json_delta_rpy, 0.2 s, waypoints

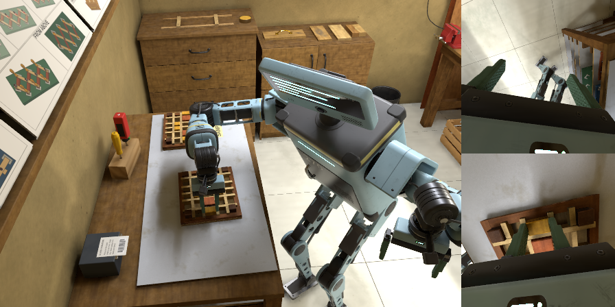R 499 -162 56, 9 16 -98, 89 -46 0, 38. L 299 440 250, 0 -1 -100, 47 -88 1, 110. Base. Camera 956 653 1057, -44 -64 -63, -81 58 -3

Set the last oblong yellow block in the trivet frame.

{"right": {"rotation": {"roll": 0.0, "pitch": 0.1, "yaw": 0.0}, "grip": 0.26}, "left": {"position": {"x": 0.3, "y": 0.1, "z": -0.2}}, "base": {"forward": -0.1, "left": 0.0, "turn_left": 0.0}}
